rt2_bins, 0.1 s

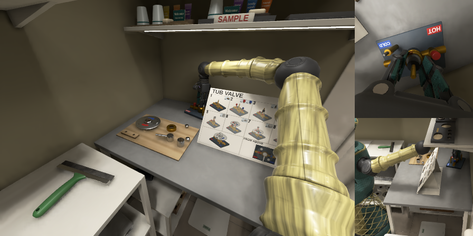R 804 -643 91, 0 0 -100, 97 -24 0, 38. Base. Head -30 31. Camera 128 -47 495, 74 -43 -52, -51 -86 0

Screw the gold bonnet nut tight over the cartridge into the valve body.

0 128 128 131 128 128 128 169 128 128 128 128 128
